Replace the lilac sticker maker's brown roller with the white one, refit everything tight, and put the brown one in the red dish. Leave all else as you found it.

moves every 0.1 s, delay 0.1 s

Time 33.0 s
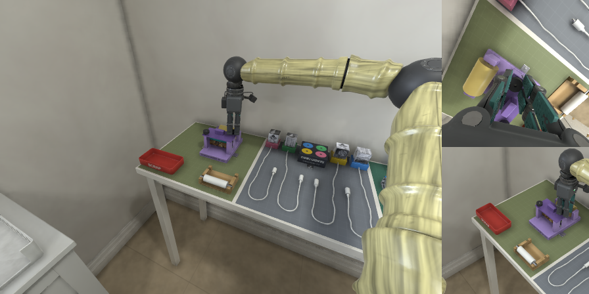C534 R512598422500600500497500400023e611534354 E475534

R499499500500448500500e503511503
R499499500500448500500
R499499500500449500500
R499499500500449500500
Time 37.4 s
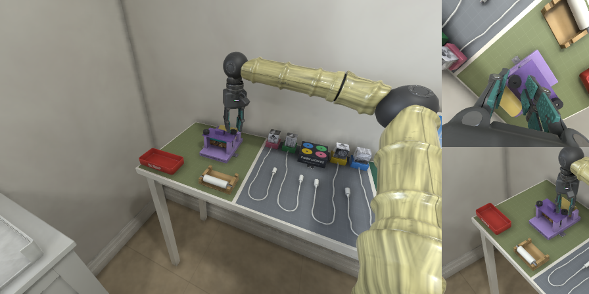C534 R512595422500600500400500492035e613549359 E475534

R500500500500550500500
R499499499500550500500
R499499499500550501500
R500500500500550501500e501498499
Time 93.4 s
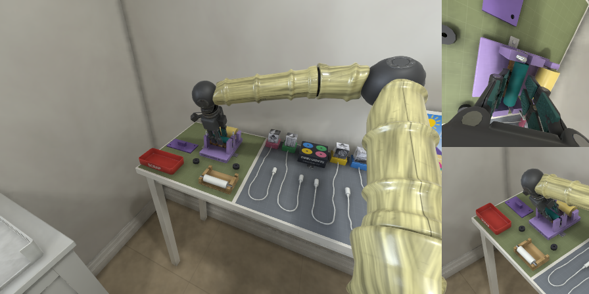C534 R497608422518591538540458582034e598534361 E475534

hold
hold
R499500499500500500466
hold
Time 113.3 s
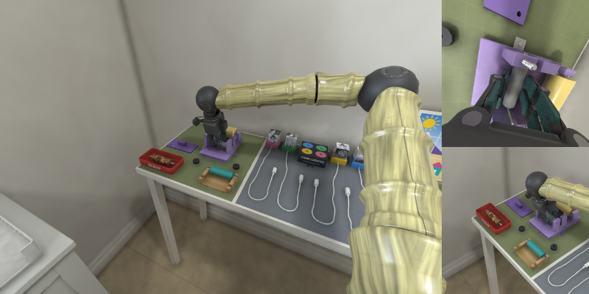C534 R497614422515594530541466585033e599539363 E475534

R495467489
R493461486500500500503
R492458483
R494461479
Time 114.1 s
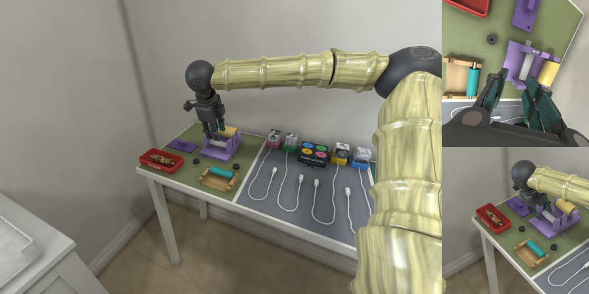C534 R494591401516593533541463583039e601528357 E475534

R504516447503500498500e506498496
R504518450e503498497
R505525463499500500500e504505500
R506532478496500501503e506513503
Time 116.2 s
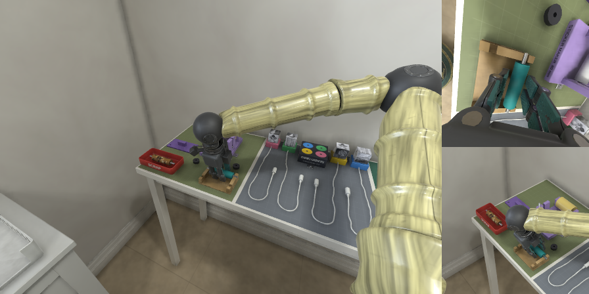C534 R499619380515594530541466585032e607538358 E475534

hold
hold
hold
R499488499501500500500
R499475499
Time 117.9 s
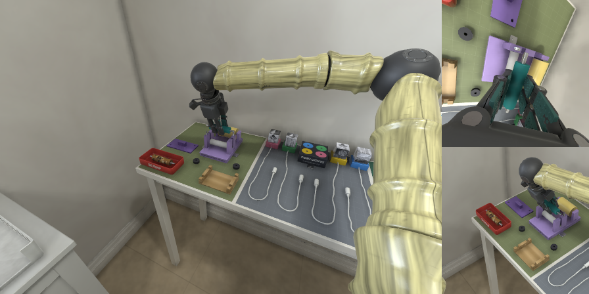C534 R498593419519591537540459582025e600530359 E475534

R500512502
R500504500
hold
R499500499
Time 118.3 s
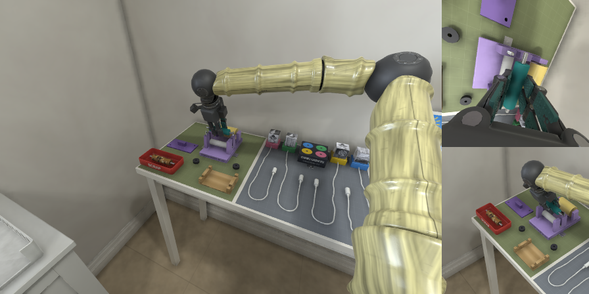C534 R497598422519591538540458581025e599531360 E475534

R500500499
hold
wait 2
R500505500e501506502
R500512501500499500500
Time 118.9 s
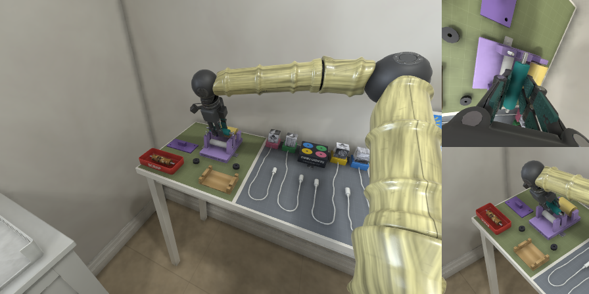C534 R498598422519591538540458581025e599531360 E475534

R500514501
R500511500
R499509499
R499509499
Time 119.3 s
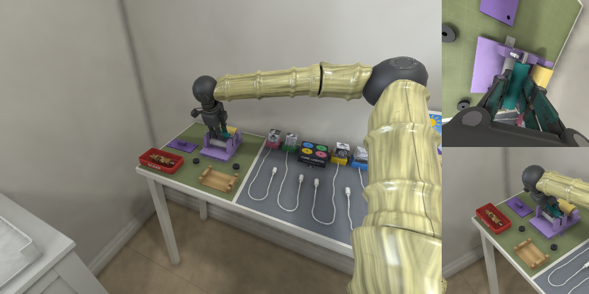C534 R498604422518591538539458582025e599534361 E475534

R500510500
R500510500
hold
hold
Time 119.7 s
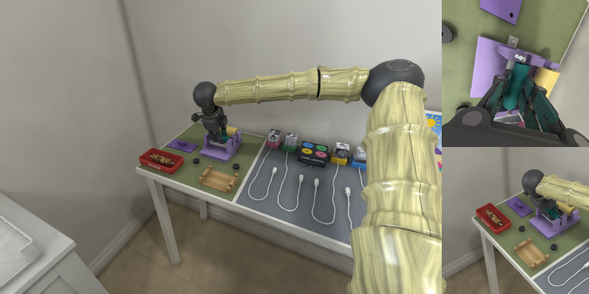C534 R498608422519591538539458582025e599536362 E475534

hold
hold
R500500500500500500510
R500500500500500500509
hold
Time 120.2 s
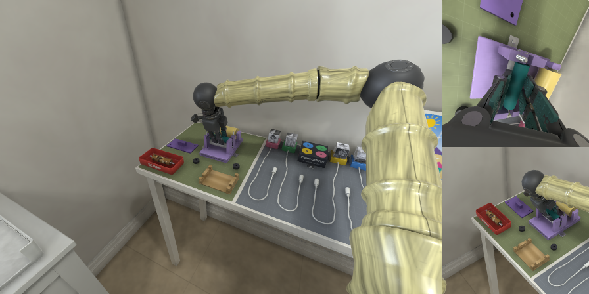C534 R498608422518591538540458582025e599536362 E475534

hold
R499498499
R497490495499500500500
R495481491497500501500
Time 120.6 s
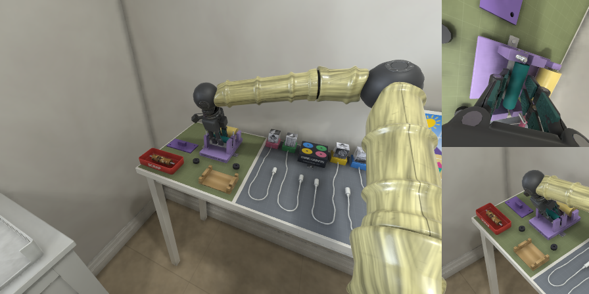C534 R498608422518591538540458582034e599536362 E475534

R494472487496500502500
R493466484495500502500
R491463484495500503500
R487465487494500503503e494490498
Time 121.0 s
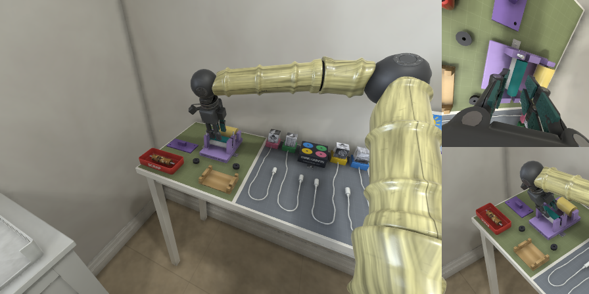C534 R495597417516593533540464584034e599531360 E475534

R475478499493500503500e481493506
R463494512492500503500e465497514
R456505521493500503500e457501518
R456510523494500503500
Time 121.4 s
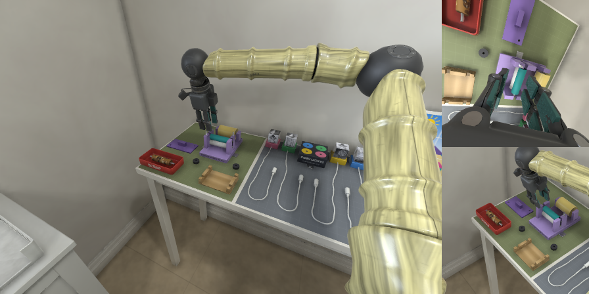C534 R485587417511597523542474587037e591528362 E475534

R456511524494500503500
R456512524494500503500
R459518523494500504503
R464525519493500504500
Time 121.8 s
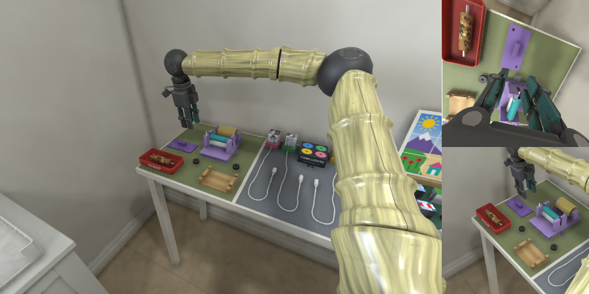C534 R464593429506599511543487589037e566532371 E475534

R476534512494500504500
R489540506495500504500
R498534502496500503500
R500525500497500502500
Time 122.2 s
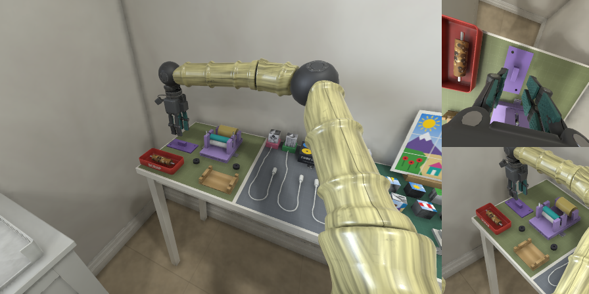C534 R455606433502600502544497590040e559539375 E475534

R500513499
hold
R502499500
R501500500
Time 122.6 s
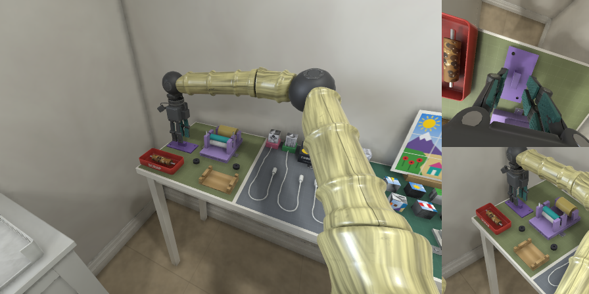C534 R455613433500600500544500590040e559543376 E475534

hold
hold
hold
R499508500500500500493
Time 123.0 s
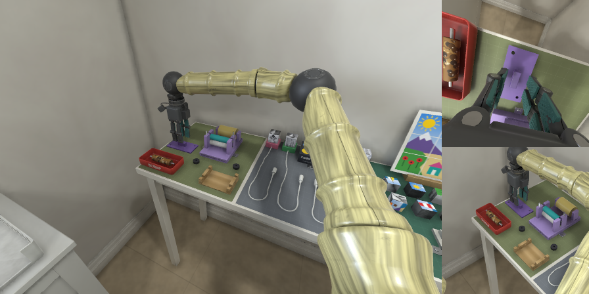C534 R455613433500600500544500590040e560543376 E475534

R499517500500500500490
R500519500
R500515500
R500508500
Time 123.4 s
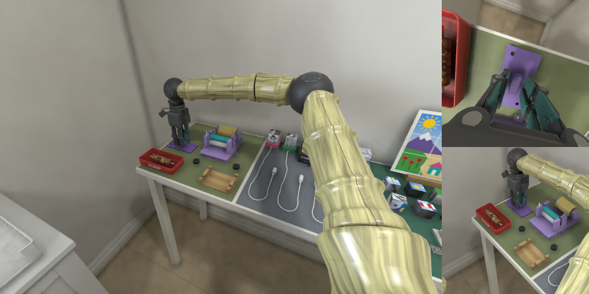C534 R455619433500600500544500590030e560546377 E475534

hold
hold
R500499500500500500470
hold
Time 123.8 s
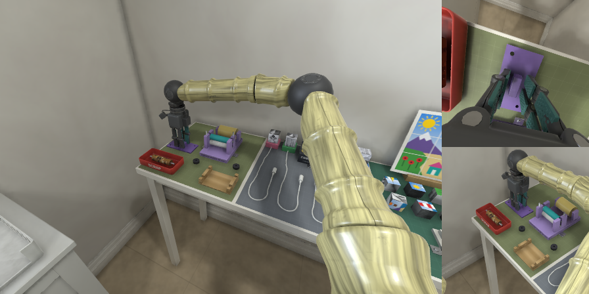C534 R455621433500600500544500590029e560546377 E475534

hold
hold
hold
hold
R500490499
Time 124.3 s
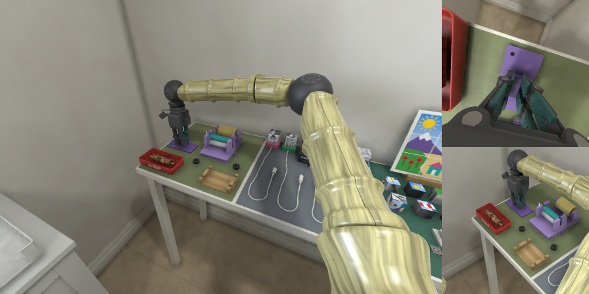C534 R455621434500600500544500590015e560546377 E475534

R500478499
R500465499e502489496
R500457499
R502453499
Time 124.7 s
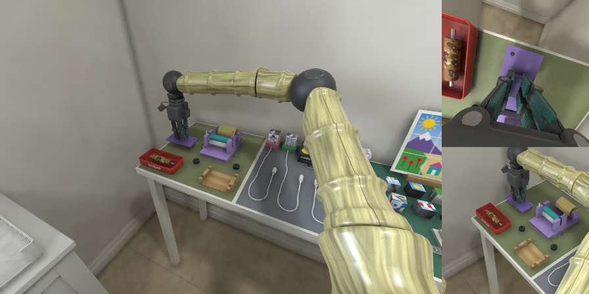C534 R455609434500600500544500590015e560543376 E475534

R507453498
R521461497
R536474496
R546487495
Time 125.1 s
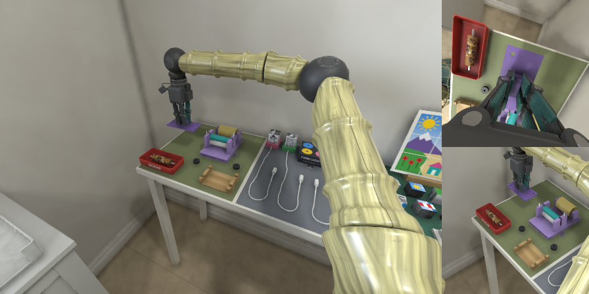C534 R462592433500600500544500590015e564535373 E475534

R548496494
R548500494
R548500494
R547501495
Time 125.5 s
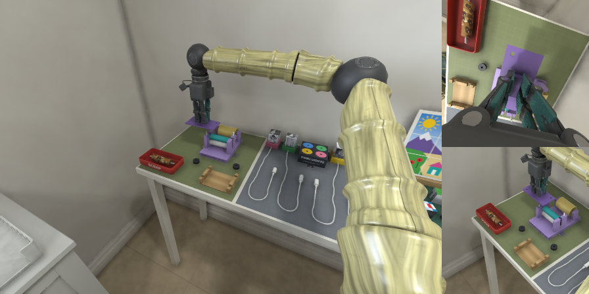C534 R483590430500600500544500590015e583535368 E475534

R544501495e538510488
R531505496
R517509498
R506507499
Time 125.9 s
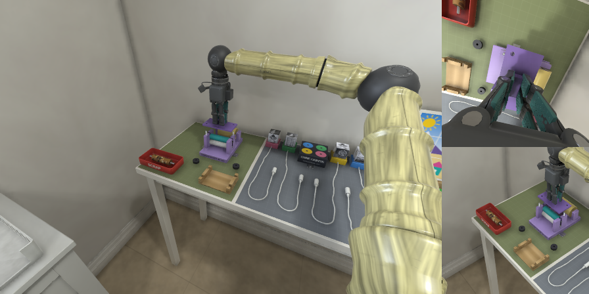C534 R499591428499600500544500590015e599539363 E475534

hold
hold
hold
hold
R498500494
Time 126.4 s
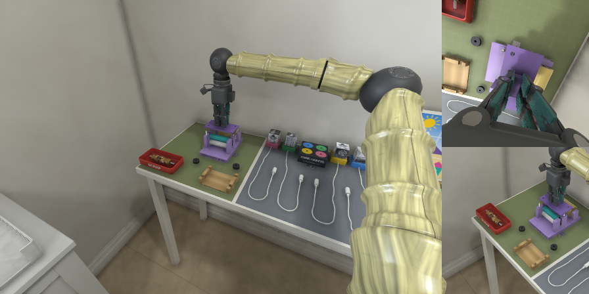C534 R500593428500600500544500590015e600540362 E475534

R496501489
R494501489
R494502491
R497504495
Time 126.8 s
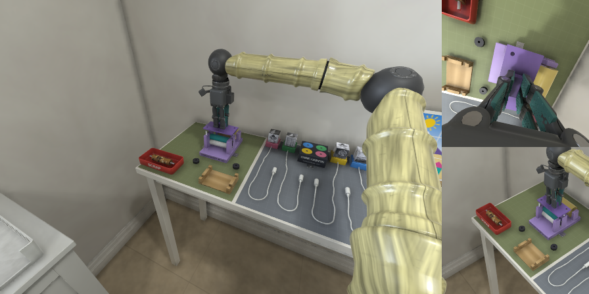C534 R499593424500600500544500590015e601539362 E475534

R499505498
R501507500
R500508500
R500509499
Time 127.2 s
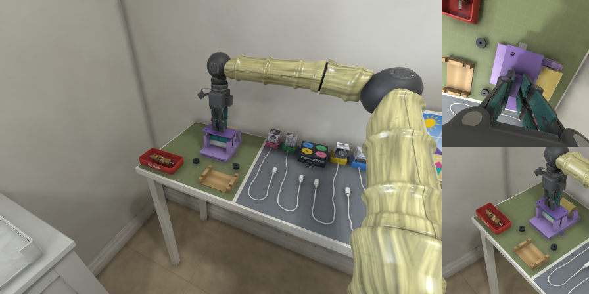C534 R498596423500600500544500590015e601540362 E475534

R500510499
R500507499
hold
hold
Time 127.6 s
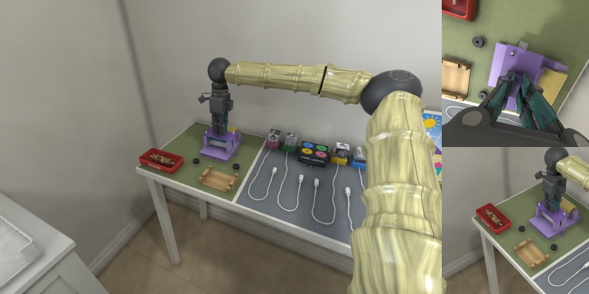C534 R499600423500600500544500590015e602541362 E475534

R499499499500500500519
hold
hold
hold
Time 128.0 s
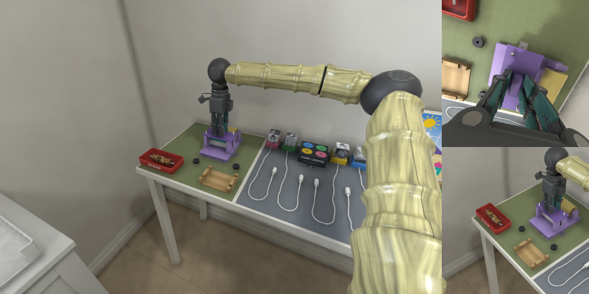C534 R498600423500600500544500590035e602541362 E475534

R500498500500499500500
R500489500500493500500
R498480498500487500500
R491478492501480500503
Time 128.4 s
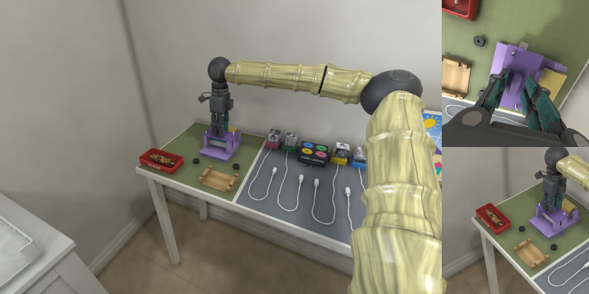C534 R499598423500600500540501592034e602541362 E475534

R482482485501473500504
R473491476500470499500
R467500470500469499500e483500508
R464505468500468500500
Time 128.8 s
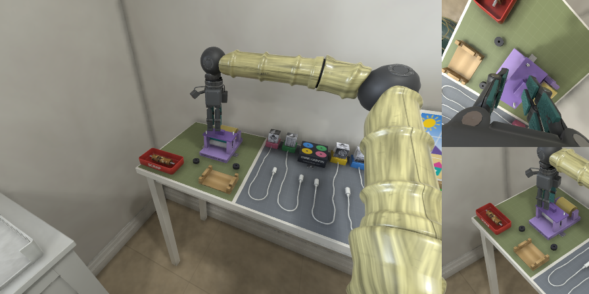C534 R491591417500600500503500600038e598538363 E475534

R465509469499466500504
R471520475499464500500
R479532482500464500500
R490539491500467500500
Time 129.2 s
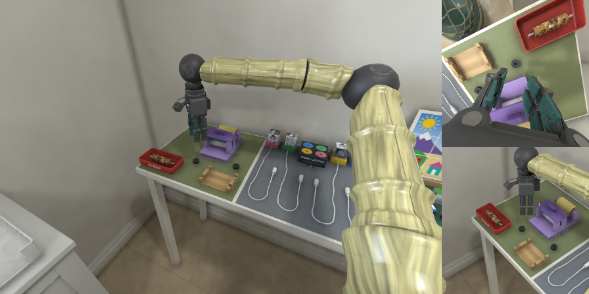C534 R477595404500600500452500588042e590539367 E475534

R497540497499472500500
R499532500499479501500
R499522500500485501500
R500511500
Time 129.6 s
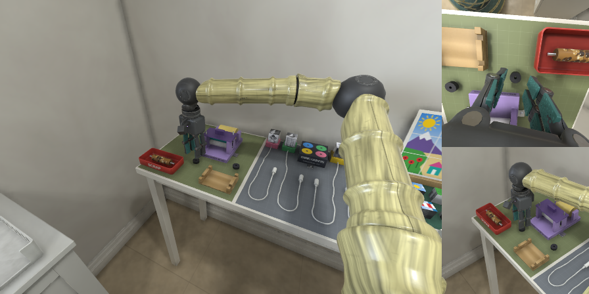C534 R474613402500600499418500558042e589548370 E475534

R500503500500498500500
hold
R500499499
hold
hold
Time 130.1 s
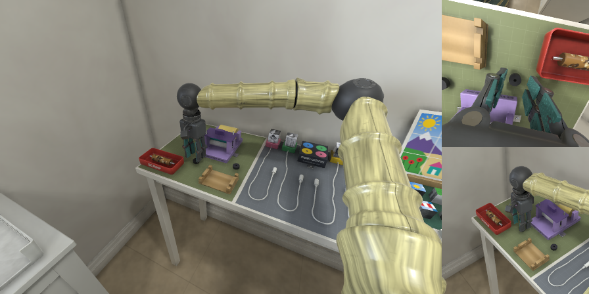C534 R474615402500600500416500554042e589548370 E475534

hold
R500506500500500500496
R500513499500500500494e502509502
R500515499
R500513500
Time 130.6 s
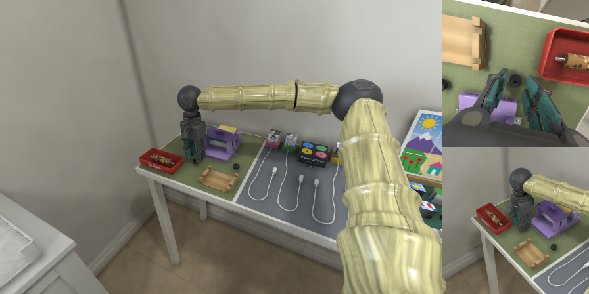C534 R474617402500600500416500554036e589550371 E475534

R500506500
hold
hold
R500500499500500500464
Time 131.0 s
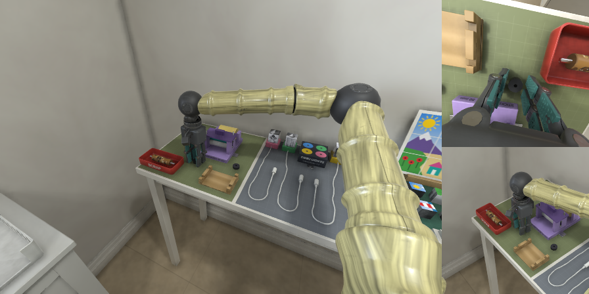C534 R474621402500600500416500554036e589552371 E475534

hold
hold
hold
hold
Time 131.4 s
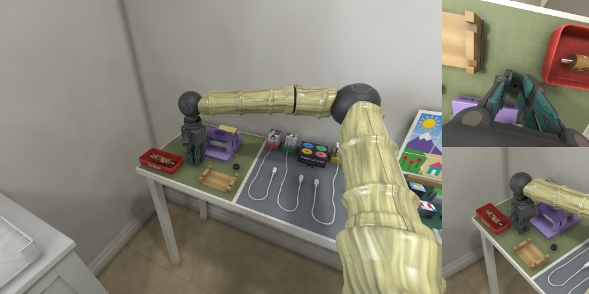C534 R474621402500600500416500554022e589552371 E475534

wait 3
R500489500500494500500
R500476500500488500500
R499463499500482500500
R499455500501476500500
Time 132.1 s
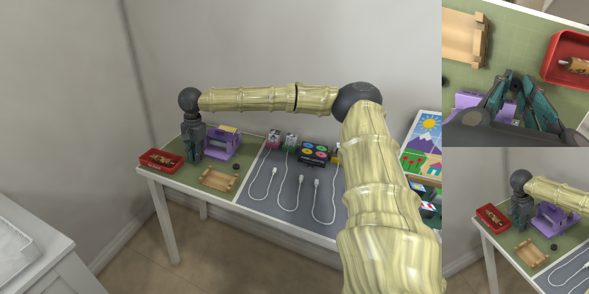C534 R474616402500600499412500547022e589550371 E475534

R501451503500471499500
R502452510500468499500
R505466525500467500500e495497501
R509481540500467500500e496505503
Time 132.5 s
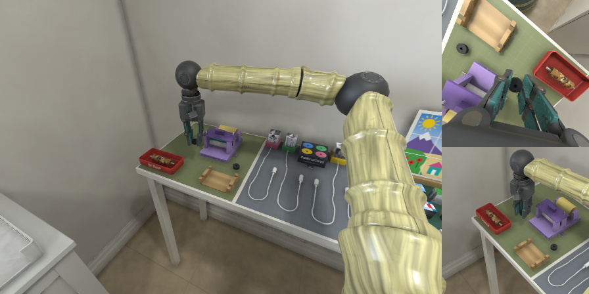C534 R475596404500600500400500506022e589543369 E475534

R511494547500470500500e493508505
R511500544501474500500
R511506530501477499500
R510508515501481500500
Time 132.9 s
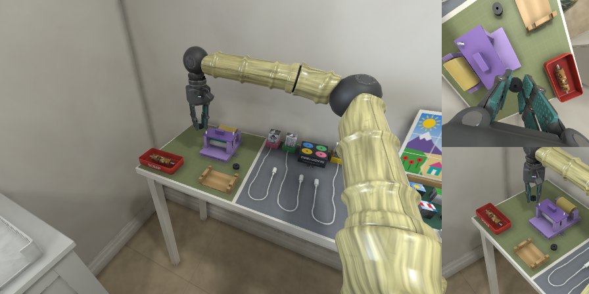C534 R479591422500600499408499461022e586546371 E475534

R506507506501489500500
hold
hold
hold
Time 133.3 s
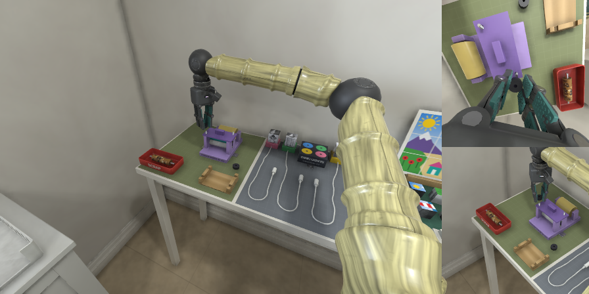C534 R482593427500600500416500445022e587548371 E475534

hold
hold
R502500496
R505501493
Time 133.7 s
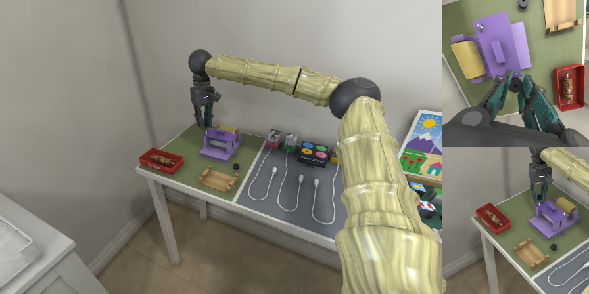C534 R482593426500600500416500445022e587548371 E475534

R505501494
R503502496
R501502498
R500503499
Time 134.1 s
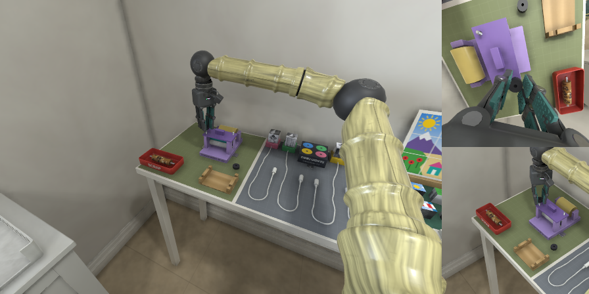C534 R484594424500600500416500445022e590548370 E475534

R500505499
R500506499
hold
R499502500
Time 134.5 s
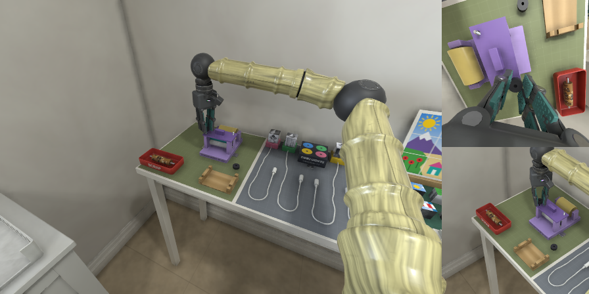C534 R484596424500600500416500445022e590549370 E475534

hold
hold
R500501499
R500502499
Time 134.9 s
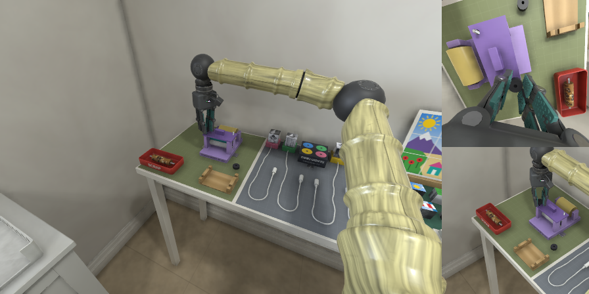C534 R484597424500600500416500445022e590549370 E475534

R500504500
R499504500500503500500
R499502499500522500500
R500500499500541500500
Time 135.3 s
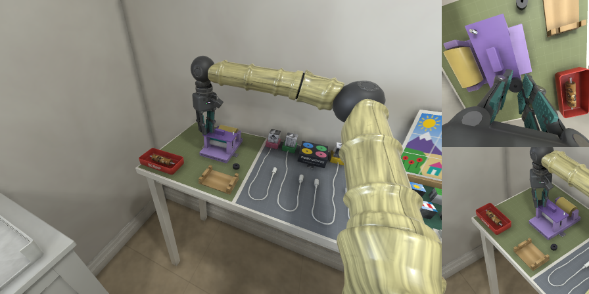C534 R484598424500600500413500451022e590550370 E475534

R500500499500549500500e501497499
R500500499500551500500
R500500499500552500500
R500500499500551500500
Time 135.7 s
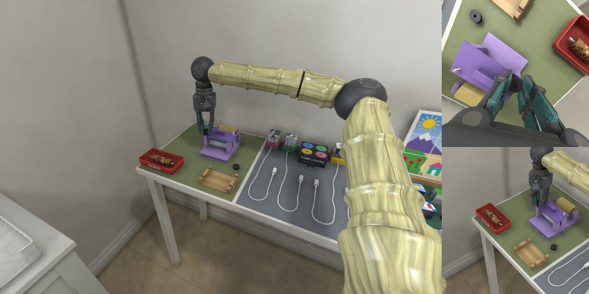C534 R484599424500600500403500523022e590548370 E475534

R500500499500551500500
R500500499500552500500e500495498
R500500499500552500500
R500500499500551500500
